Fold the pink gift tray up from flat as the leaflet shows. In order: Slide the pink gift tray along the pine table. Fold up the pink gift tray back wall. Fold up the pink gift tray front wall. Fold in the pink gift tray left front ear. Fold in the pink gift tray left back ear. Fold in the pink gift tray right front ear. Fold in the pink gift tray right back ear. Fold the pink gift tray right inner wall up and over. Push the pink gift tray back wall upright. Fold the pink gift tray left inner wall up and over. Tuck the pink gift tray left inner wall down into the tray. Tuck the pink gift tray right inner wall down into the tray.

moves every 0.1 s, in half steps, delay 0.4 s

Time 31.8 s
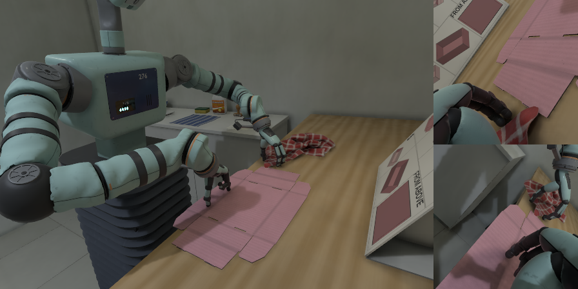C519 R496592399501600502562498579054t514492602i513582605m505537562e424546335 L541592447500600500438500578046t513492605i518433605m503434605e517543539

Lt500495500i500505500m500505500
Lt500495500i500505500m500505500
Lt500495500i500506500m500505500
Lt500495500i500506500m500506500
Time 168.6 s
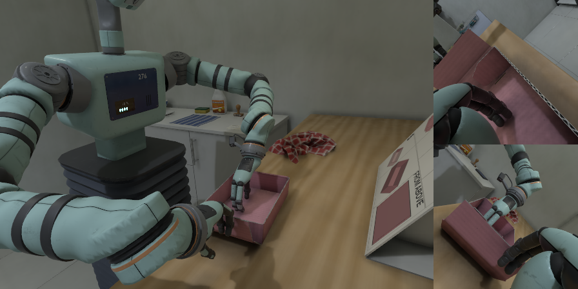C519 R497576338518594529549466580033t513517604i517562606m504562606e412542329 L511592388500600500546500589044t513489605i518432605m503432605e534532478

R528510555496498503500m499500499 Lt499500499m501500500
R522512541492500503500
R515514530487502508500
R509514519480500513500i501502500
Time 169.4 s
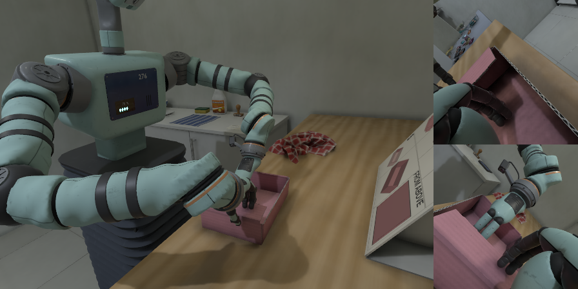C519 R508580359511597519550478583032t513516605i518562606m503562605e422544333 L511592388500600500546500589044t513489604i518432605m504432605e534532478

R500508502491500505500i499499500
hold
hold
hold
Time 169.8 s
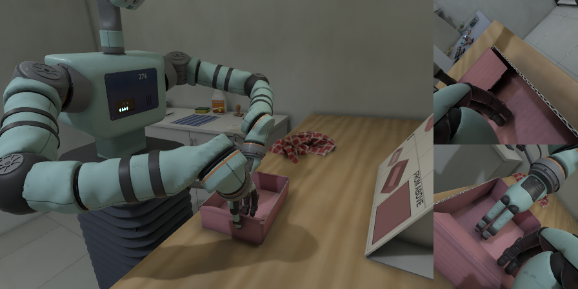C519 R509584360501600501552498586033t513516605i518562606m504562605e427541333 L511592388500600500546500589044t513489604i518432605m503432605e534532478

Lm500500501
Lt499500501
R498500500
Rm499499500
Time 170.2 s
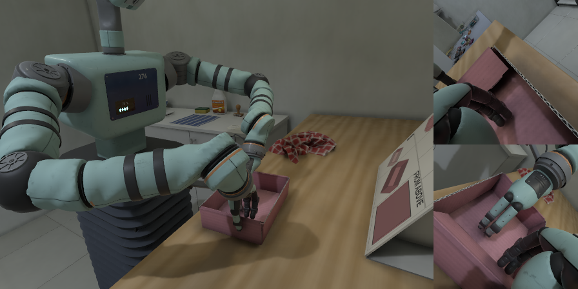C519 R509585360500600500552500586033t513516605i517562606m504562606e427540333 L510592388500600499546500589044t513489604i518432605m503432605e534532478

Lt499500500
hold
hold
R500504498t500505500i500494500
R497510496500498500500
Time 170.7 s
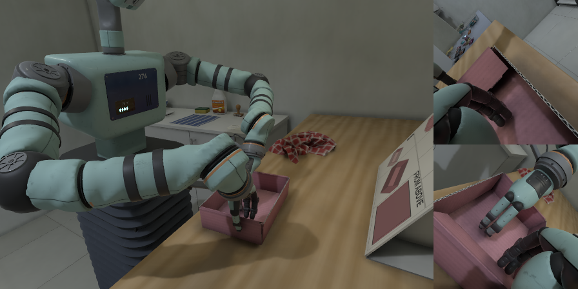C519 R509585360500600500552500586032t513516605i517562606m503562606e427540333 L510592388500600500546500589044t513489605i517432605m503432605e534532478

R497510496t500505500i500496500
R497510494500498500500t500505500i500500499
R495508495500496500500t500504500
R495508495500496500500t500504500m501500500
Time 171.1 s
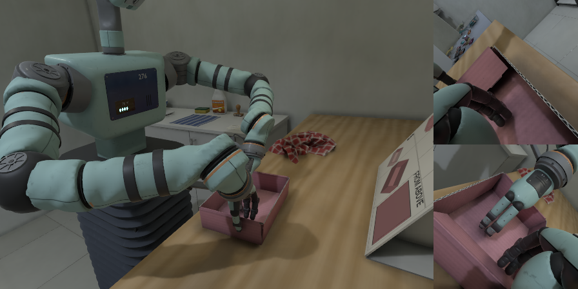C519 R509586360500600500551500586030t513518605i517560606m503562606e426541333 L510592388500600500546500589044t513489605i517432605m503432605e534532478

R497506496500496500500t500504500
R497504496t500504500i500501500
R497504496t500504500 Lt500500499
R498504498t499504500i500501500 Lm499500500
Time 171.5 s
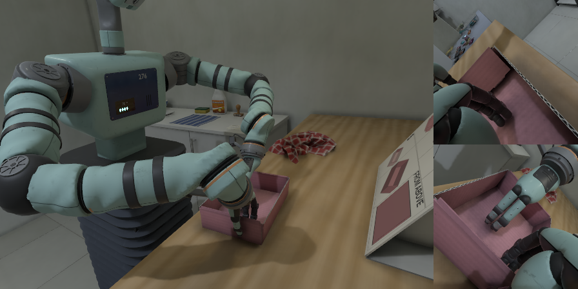C519 R508588358500600500549500587024t513524605i517559605m503561605e426542334 L510592388500600500546500589044t513489605i517432605m504432605e534532478

R498504500t499504500 Lm500501500
R498504500t500504500i500501500 Lm500501500
Rt500504500 L498500500i501500500m500500501
Rt500502499i500498500m500498499 L495494497500500500500
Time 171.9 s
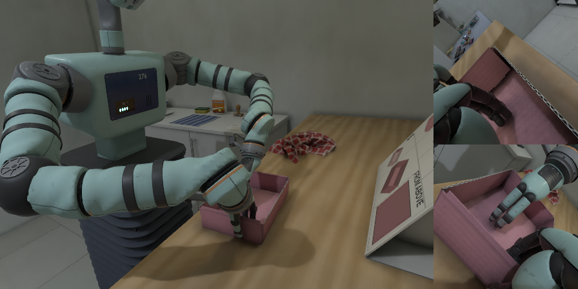C519 R507590357500600500548499588020t513528605i517561605m504562606e426543334 L510592388500600500546500589044t513489604i517432605m504432605e534532478

R498500500t501508497i500493499m500496499 L491478493494500503500
Rt501513494i500490498m500494498 L486460490487502508500t500500501
Rt501514494i500490498m500494499 L475448479483502509500m500500499e502492500
L465446467481502509500e498494486
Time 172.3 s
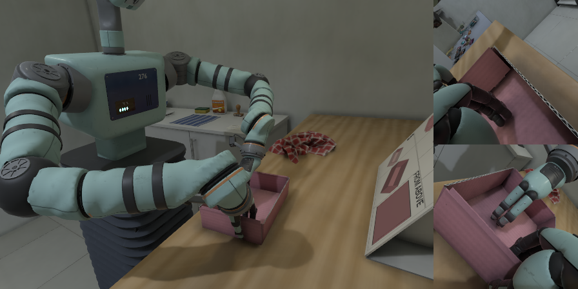C519 R507590357500600500548499588018t513531605i517563605m504562606e426543334 L510592388500600499546500589044t512489604i518433605m503433605e534532478

Rt501509496m500496499 L457456458481504511500
Rt501507498i500493499m500496499 L457470454483504511500
Ri500493498m500496499 L462486461489502506500
L472500474494500503500
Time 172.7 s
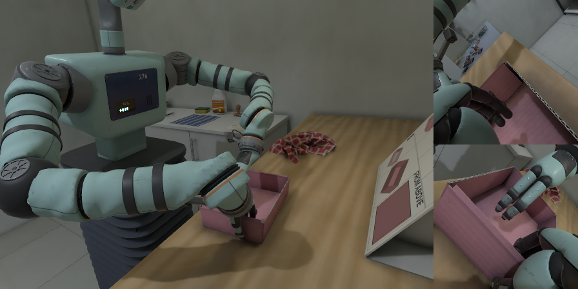C519 R507591357500600500548500588008t513537602i518558605m504559605e426543334 L506583383495599489546512588044t512489605i518432605m503432605e534530478

Rt501507498i499493498m500496499 L484504486
L492504497498500500500
Ri500493498m500496499
Ri500492498m500495499 L498498502
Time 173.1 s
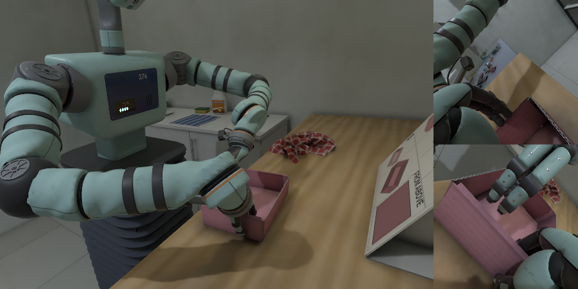C519 R507591357500600500548500588004t513539602i518556604m504557604e426543334 L498578374489597480547523585044t512489605i518432605m503432605e532533471

hold
Rt501507497
Ri500492498
hold
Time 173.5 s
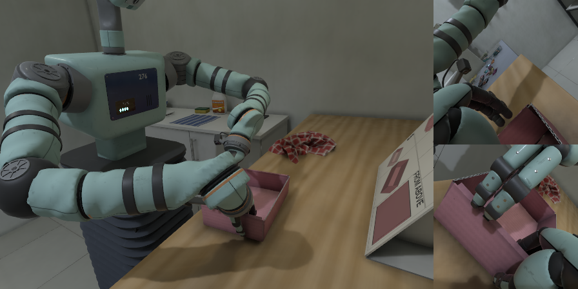C519 R507591357500600500548500588002t513540602i518555604m504556605e426543334 L496579372488597479547524585044t512489605i518432605m503432605e531534471

hold
R499496504 L499496504
hold
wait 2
R498498502t501505498i499493498
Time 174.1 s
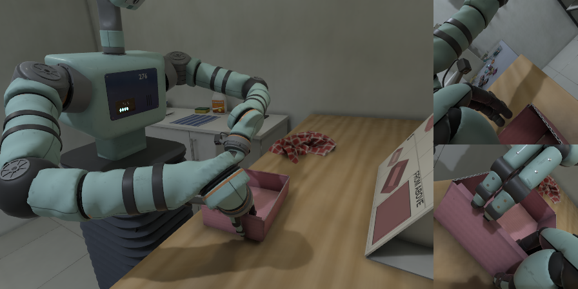C519 R507591357500600500548500588002t513540602i518554605m504555605e426543334 L496579372488597479547524585044t512489605i518432605m503432605e531534471

R498500502t501503499i499494498
R498502502t501502500i499495499m500497499
Ri500496499
Rm500498499
R498498500t500504499
hold
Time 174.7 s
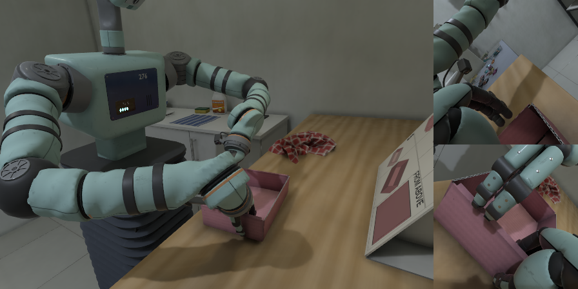C519 R507591357500600500548500588002t513539603i517554605m504555605e426543334 L496579372488597479547524585044t512489605i518432605m503432605e531534471

hold
L501498506
L501498510
L501498510500498500500
Rt500503499 L501500510
L501502506
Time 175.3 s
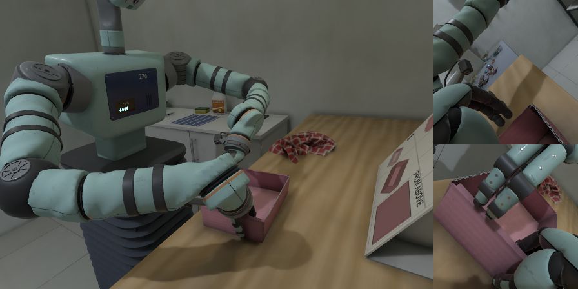C519 R507591357500600500548500588003t513539604i518554605m504554605e426543334 L497579373488597479547524585044t512489605i518432605m503432605e531534471

L500502502
hold
L498500502
L499504504i499501500
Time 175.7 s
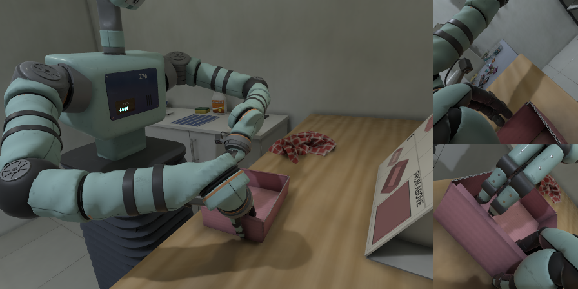C519 R507591357500600500548500588003t513539604i518554605m504554605e426543334 L497580374488597479546524585044t512489605i518432605m503432605e532534473

L499506504
L501508504
L501512504
L503514506
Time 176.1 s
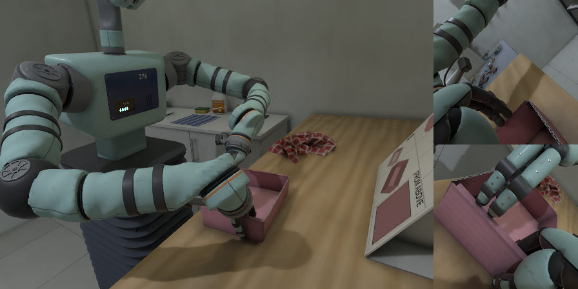C519 R507591357500600500548500588003t513539604i518554605m504554605e426543334 L497580374488597478546525585045t512489605i518431605m503432605e532535473

L503516506i500505501
Li500508501
Li500510501
Li500513500
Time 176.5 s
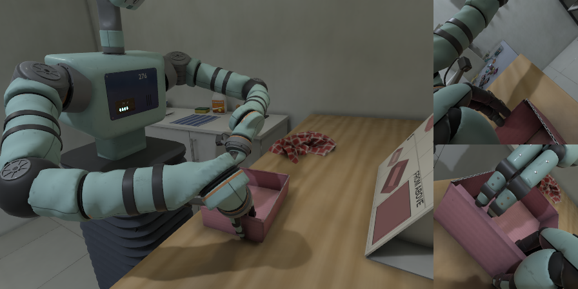C519 R507591357500600500548500588003t512538604i518554605m504554604e426543334 L497581375487597477546526585047t512489605i517427605m503432605e532536474

Li500515500
Li500516499
Rt501504499 L500510502i500516499
L498508500i500516499
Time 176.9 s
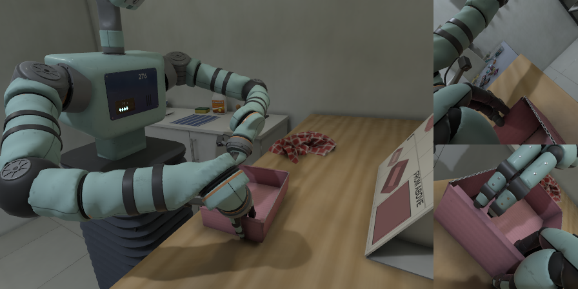C519 R507591357500600500548500588003t512538604i518553605m504554604e426543334 L498581375487596477546526585048t512489605i517425605m503432605e532536474

L498506498i500516499
L498502498
L498500500i500514499
L498498500i500513499
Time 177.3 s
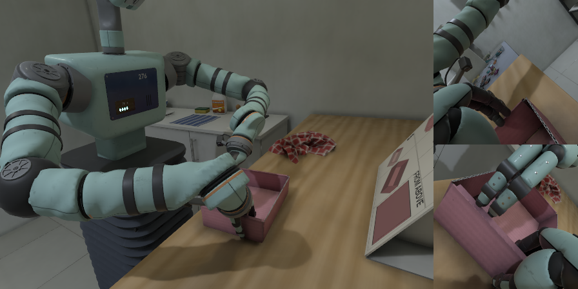C519 R507591357500600500548500588003t512538604i518554605m504554604e426544334 L497581375487596477546526585046t512489605i517429605m503432605e532536474

L498496500
L498494500
L498494500i500504499
L498494498i500500499
